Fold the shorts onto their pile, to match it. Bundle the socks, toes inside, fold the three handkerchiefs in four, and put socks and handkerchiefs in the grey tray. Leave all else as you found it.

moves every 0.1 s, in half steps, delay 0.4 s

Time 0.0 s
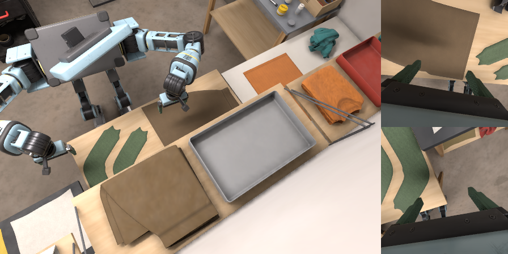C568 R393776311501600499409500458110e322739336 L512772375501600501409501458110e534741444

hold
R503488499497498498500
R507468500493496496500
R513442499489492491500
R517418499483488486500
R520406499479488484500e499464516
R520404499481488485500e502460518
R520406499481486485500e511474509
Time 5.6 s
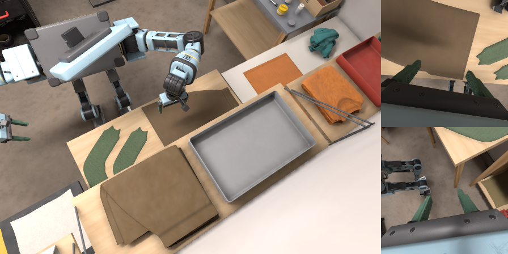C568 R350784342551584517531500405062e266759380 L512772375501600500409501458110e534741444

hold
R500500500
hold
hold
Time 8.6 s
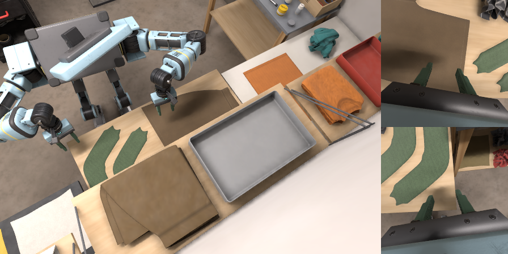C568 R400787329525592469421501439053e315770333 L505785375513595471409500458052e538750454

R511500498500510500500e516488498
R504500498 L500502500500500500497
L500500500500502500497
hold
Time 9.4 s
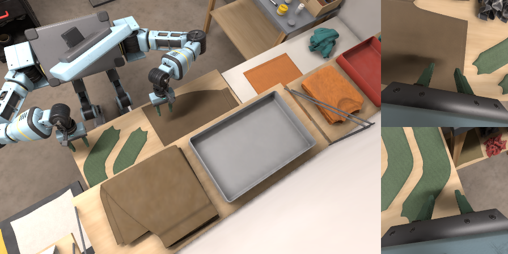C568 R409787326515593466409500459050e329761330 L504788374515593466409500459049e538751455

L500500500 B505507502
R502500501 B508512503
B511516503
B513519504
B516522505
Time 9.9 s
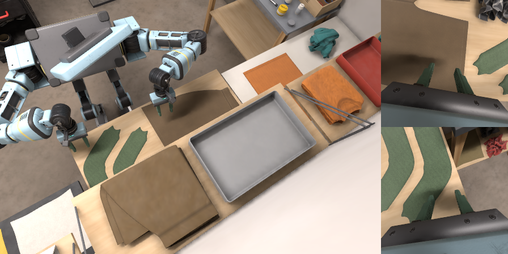C568 R411787326516593466409500459050e330761330 L505787374515593466409500459049e539751455

B518525506
B519527506
B521530507
B523533508
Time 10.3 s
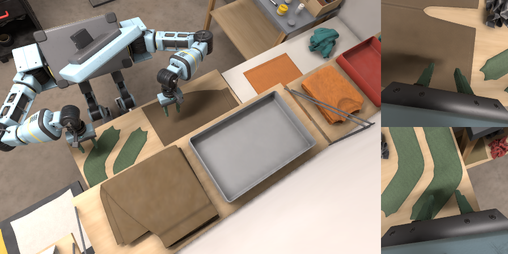C568 R421787325516593466409500458050e339761328 L515787374516593466409500458049e547751456

B524535508
B525536508
B526537508
B526537508
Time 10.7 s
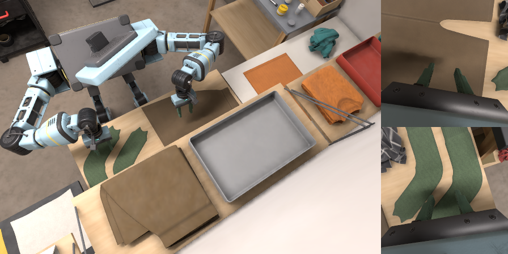C568 R439787323517593466410500456050e356761324 L531787374516593466410500456049e562751456

B526538509
B526538509
B526537509
B526536508
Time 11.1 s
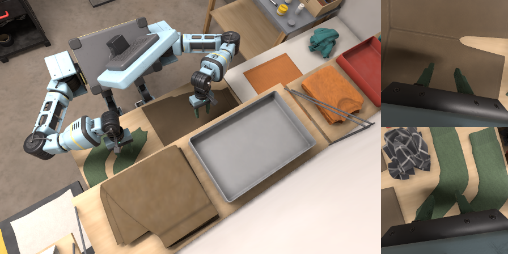C568 R462787321517593467411500454050e379761320 L553787374517593467411500454049e581751457

B525535508
B523533507
B521531507
B520528507
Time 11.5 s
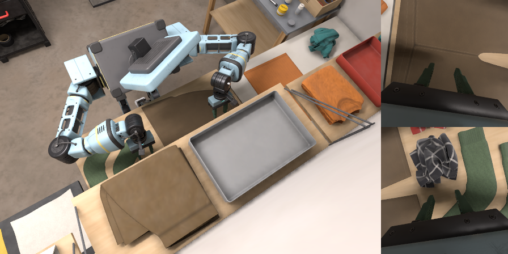C568 R486787319518593467413500451050e403761316 L576788375518593467413500451049e601751459

B518526506
B516523505
B514519504
B511516504
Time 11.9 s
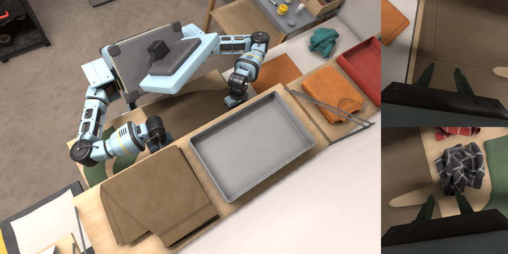C568 R507787318519593468414500450050e424761313 L595787376519593468414500450049e619751460

B509512503
B506508502
B503505501
hold
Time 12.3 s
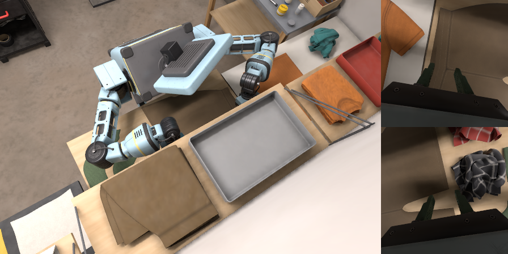C568 R520787318519593468414500448050e439761311 L608788377519593468414500448049e631751462

hold
hold
hold
hold
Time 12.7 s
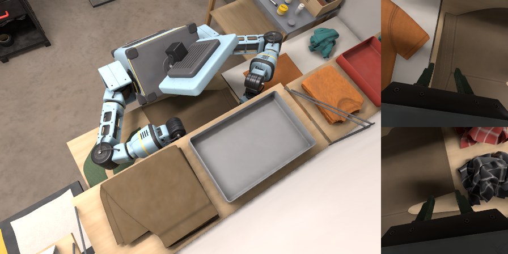C568 R525788318520593468415500448050e445761311 L612788378519593468415500448049e636751463

R510500485e497488501 L505500492
R520502465e503480502 L509500482
R533502445e512488500 L517504470
R542504432e524500499 L522506462
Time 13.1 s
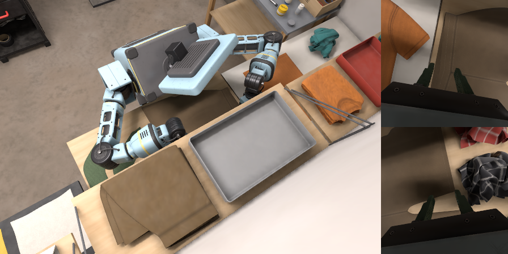C568 R525787318520593468415500448050e445761311 L612788378519593468415500448049e636751463

R545508427500498500500e532506499 L525508459
R545510427e533506500 L525508459500498500500
R546510425e539504502 L526510457
R545512427e541504503 L528512454
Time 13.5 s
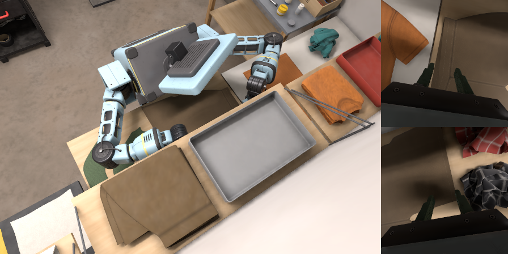C568 R531788309520593468415500448050e446758311 L615788373519593468415500448049e636751460

R545514427e544504505 L528514454
R547514428498498499500e551512507 L528514454
R547516428 L530516450498498499500
R544522429 L530520450
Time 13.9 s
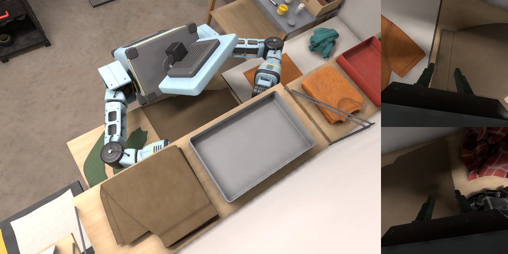C568 R541790293519593469415500447050e454759311 L621790363519593469415500447049e636751453

R544526429 L531524449
R544530433 L532528451
R535526446 L526526460
R525518461 L519520472e494504477
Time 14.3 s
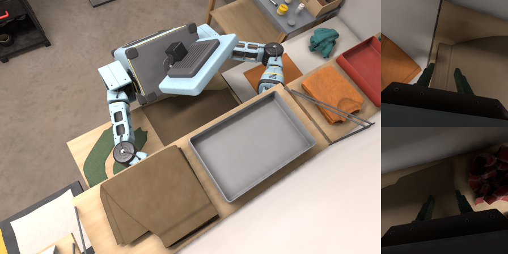C568 R551793277520593469416500446050e466761313 L627794353520593469416500446049e635752445

R513508480 L508508484e496498488
hold
L500500500
R500500500
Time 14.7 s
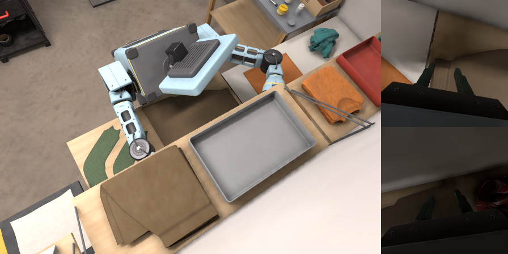C568 R559799264520593469416500446050e481762318 L634799343520593469416500446049e633755437

hold
R501504498 L500504500
R504508498 L499508497
R504514498 L499512497
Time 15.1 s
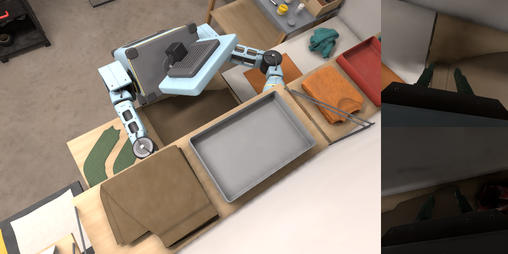C568 R560800262520593468416500446050e484762319 L634800342520593469416500446049e633755435

R505516496 L501516496
R505516496 L499518494
R504516498 L499516494
R502514497 L499512497
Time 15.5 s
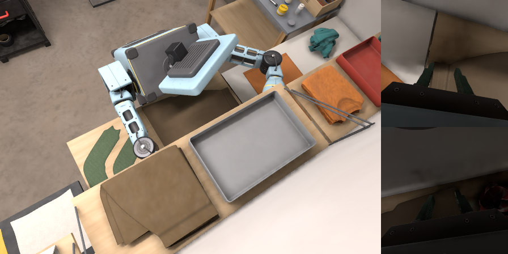C568 R561801262520593468416500446050e485763320 L634801341520593468416500446049e633756435

R502510497 L501510498
R502510497
hold
R501510498
